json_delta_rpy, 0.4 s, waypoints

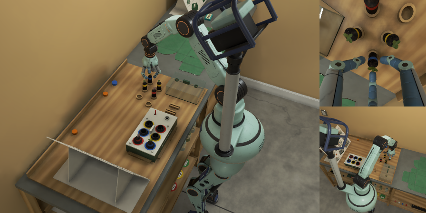R 507 -159 938, 0 0 -100, 99 11 0, 40, tips 0 -28 146, 24 14 146, -24 14 146. Base. Camera -213 1238 2313, 29 -63 -72, -90 -44 2

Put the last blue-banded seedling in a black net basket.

{"arm": {"position": {"x": -0.2, "y": 0.0, "z": -7.3}, "rotation": {"roll": 0.2, "pitch": -0.4, "yaw": 0.0}, "grip": 0.23, "thumb": {"thumb_x": 0.0, "thumb_y": 3.3, "thumb_z": -0.2}, "index": {"index_x": -4.3, "index_y": -2.7, "index_z": -1.0}, "middle": {"middle_x": 4.3, "middle_y": -2.7, "middle_z": -1.0}}, "base": {"forward": 0.0, "left": 0.3, "turn_left": 0.0}}
